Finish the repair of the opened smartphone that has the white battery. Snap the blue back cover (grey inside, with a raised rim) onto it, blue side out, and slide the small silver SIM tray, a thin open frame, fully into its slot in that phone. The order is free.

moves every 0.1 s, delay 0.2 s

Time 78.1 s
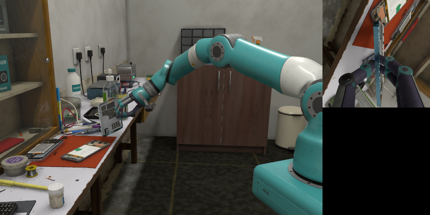C514 R464565504422562494449431449000t500494621i510506622m490505622e545508457

R488483485530485484500
R488486486530485484500
R488488485530485485500
R488491485530483486500
R488494485529482486500
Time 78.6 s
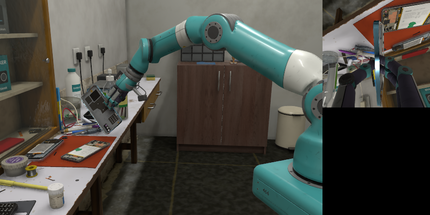C514 R457555496444581518457490410000t500494621i510505622m490505622e538496445

R488497485529482486500
R488500485528481486500
R488503485527479487500
R488506486526478487500
R488509486525477488500
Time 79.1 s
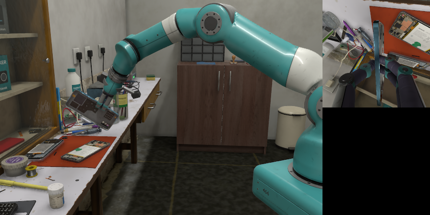C514 R451553489453577542493544411000t500494621i510505622m490505622e533491433

R489511486523477488500
R490513487520477489500
R490515488518478490500
R491516490516479491500
R492516490514481492500
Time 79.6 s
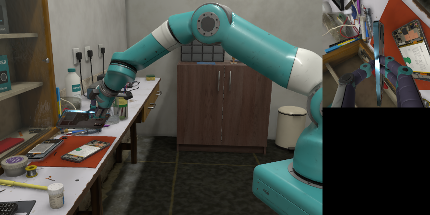C514 R446557482448568552533572438000t500494621i510505622m490505622e529492427

R493514491511484493500
R494512493509486494500
R496509496506490496500
R498506498504494497500
R499502499502497499500
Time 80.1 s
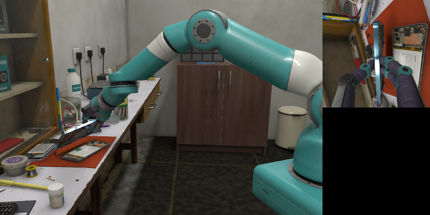C514 R442565477441564549558576470000t500494621i510505622m490505622e527495427

hold
hold
hold
R500501501498501499500
R501503500496501497500
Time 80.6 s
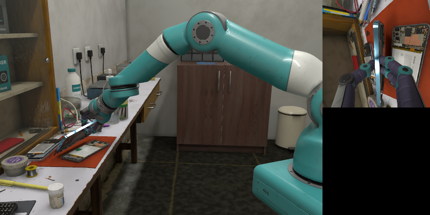C514 R441566477440564548561576477000t500494621i510505622m490505622e527496427

R502505500495501497500
R502506499495501497500
R503507499497501499500
R503505498
R503503498500500501500
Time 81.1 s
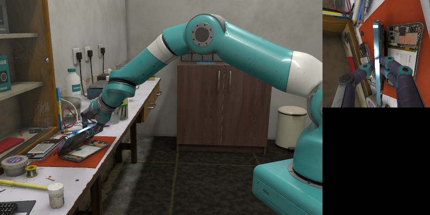C514 R442568477443569545564572471000t500494621i510505622m490505622e526497428

R502502498t500508496i500493497m500493497
Rt500503499i500498499m500498499
R501501499501500500500t500499500i500501500m500501500
R501502499501501499500t500498500i500502500m500502500
R501502499501502498500t500500499i500500499m500500499
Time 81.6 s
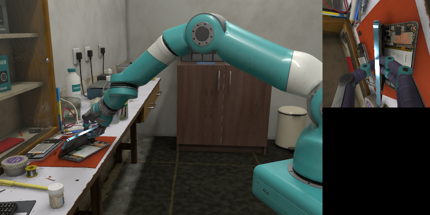C514 R443570476443569545563572470000t500493622i510506623m490506623e526497427

R502504498500503498500t500499500i500501500m500501500
R504505498500505498500t500496500i500504500m500504500
R506507498499506499500t500490500i500509500m500508500
R506510497497506501500t500495500i500505500m500505500
R508512497496505503500t500494501i500506501m500507501
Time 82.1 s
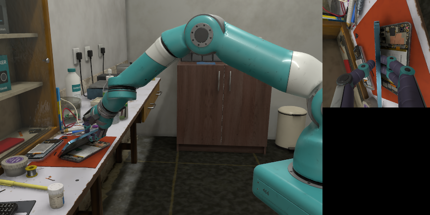C514 R444572475447570548563570467005t500490622i510510623m490509622e526497426

R508513497496504504500
R509510498495503504500
R509507497495501504500t500498500
R510504497496500503500
R510504496497500502500
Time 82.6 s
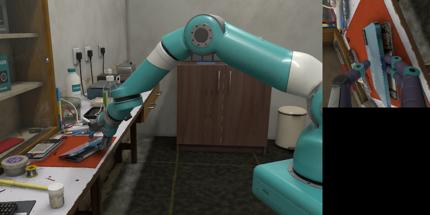C514 R448577474447570548557571459019t500483622i510516623m490516623e526497426

R508503496498501501500
R507501496t500501500i500499500m500499500
R507499496499502499500
R507497497499503498500t500504500i500497500m500497500
R503495500498505497500t500503499i500496499m500497499
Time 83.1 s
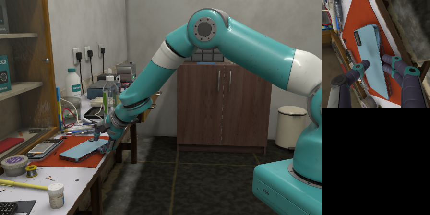C514 R452579472445571545555571455020t500482622i510516624m490517623e528494427

R498494501497505496500t500503500i500496500m500497500
R492496501495505495500t500502499i500498499
R487498501494504495500t500506498i500496498m500496499
R483500501494503494500t500504500i500496500m500495500
R483500501495503495500
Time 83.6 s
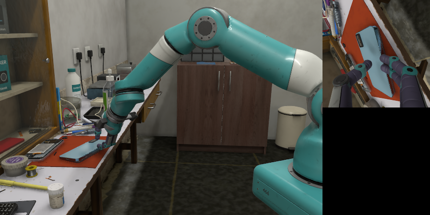C514 R453577472453576546555565448013t500486622i510513623m490514623e527494426

R486500500496502496500t500502501i500498501
R491500500497501497500i500499499m500498499
Ri500499500m500499500
Rt500502499i500497499m500497499
Rt500499500i500501500m500501500
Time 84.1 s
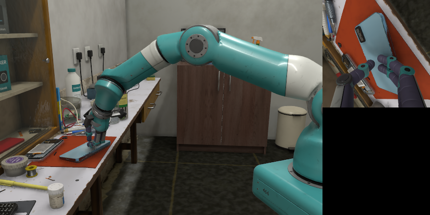C514 R445577472461583541557556440004t500490622i510509623m490509623e523503426

Rt500503499i500498499m500498499
R498500501t500501501i500498501m500498501
R491502502498501499500t500503501i500497501m500497501
R485505502497502497500t500503501i500497501m500497501
R485507502497502497500t500501500i500499500m500499500
R491507501498501498500t500509496i500493497m500493497
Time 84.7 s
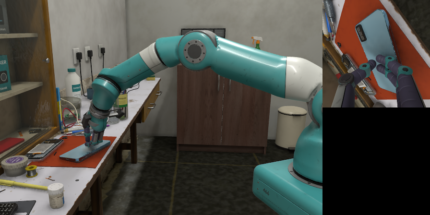C514 R443577473463584540557554438000t500493622i510506623m490506623e522506427

R497505500t500517490i500486493m500485493
R500503499t500524483i500480488m500480488
R501501499499500500500t500518489i500485492m500485492
R502501499t500509495i500492496m500492496
R502502500t500499500i500500501m500500501
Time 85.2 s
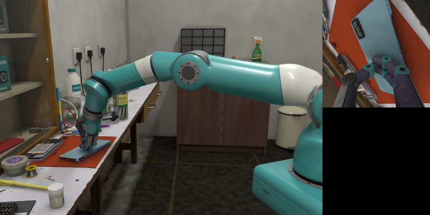C514 R440580473466586538558551436000t500502618i510498620m490498620e519517427

Rt500495502i500504502m500504502
R500501500500501499500
Rt500497501i500503501m500503501
R500500499500500500500t500497501
hold
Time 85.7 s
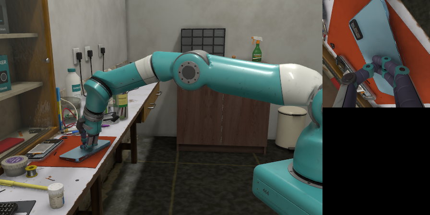C514 R441581473467587537558550435000t500500619i510500621m490500622e519517427

Rt500496501m500503501
Ri500503501
R500502501
R501503501
R501506501
R501506500t500496502
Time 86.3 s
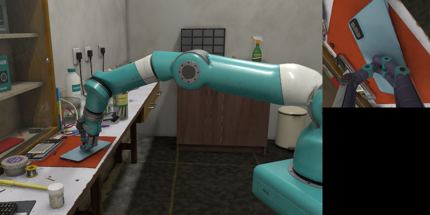C514 R441581472467587537558550435000t500499618i510501621m490500621e519517427

R501507500i500504502m500504502
R500508501t500496501
Rt500496501i500506503m500506503
hold
Rt500496501m500507503
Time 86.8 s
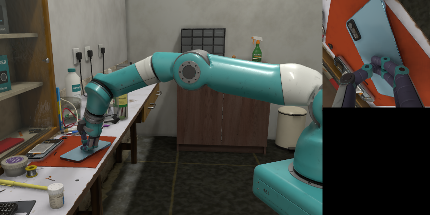C514 R441582472466586537557551436000t500498619i510498620m490498620e519517427

Ri500507503
hold
R500505501i500508504m500508504
R500502501t500496502
R501496501
R501490501500500500500t500495502i500508504m500508504
R502483500501499501500t500493502i500509503m500509503
R503478499t500490502i500511502m500511502
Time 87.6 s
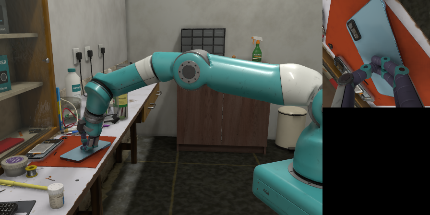C514 R441581473467587537558550435000t500497618i510500621m490499621e519516428

R504476499502499502500t500490502i500511501m500511501
R506474498502499502500t500492501
R508473497503499502500t500494501i500506499m500506499
R509472496503499502500t500494501i500505499m500506499
R510472496502499502500t500496501
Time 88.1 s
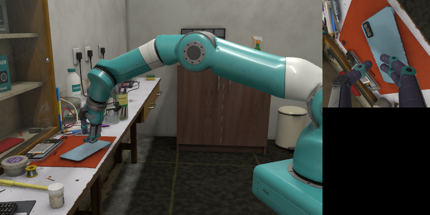C514 R443571472464585539557553438014t500485621i510514625m490514625e522505426

R512471495502499502500t500495501i500505500m500505500
R513471495502499502500
R513470494502499502500t500496500i500505500m500505500
R513470495502499501500t500497500
R512470495502499501500t500496500i500504500m500504500
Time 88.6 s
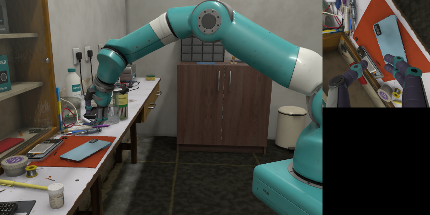C514 R448556470459581542556558441028t500478622i510521624m490521624e529489423

R512471494502499502500i500503499m500503499
R512472494502499502500t500497500i500504499m500503499
R512474495502499502500t500497500m500503499
R510478496501499501500t500497500i500504500m500503500
R507484498
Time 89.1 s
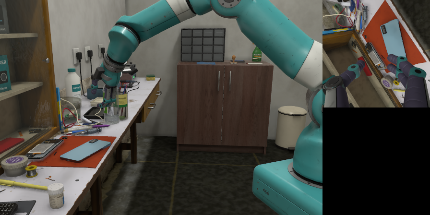C514 R455540467456578544555563445038t500473622i510526623m490526623e539477419

R504491499501499500500t500498500m500502500
R501496499
R500499499500500500500
hold
hold
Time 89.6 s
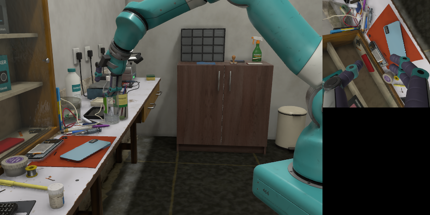C514 R458533466454577545555564447044t500470622i510529623m490529623e543472417

hold
hold
hold
hold
hold
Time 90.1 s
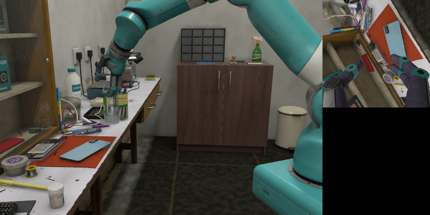C514 R458533466454577545555564446045t500470622i510529623m490529623e543472417

hold
hold
hold
hold
hold
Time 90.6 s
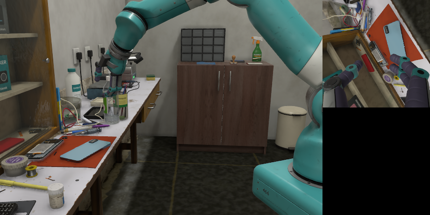C514 R458533466454577545555564446045t500470622i510529623m490529623e543472417

done
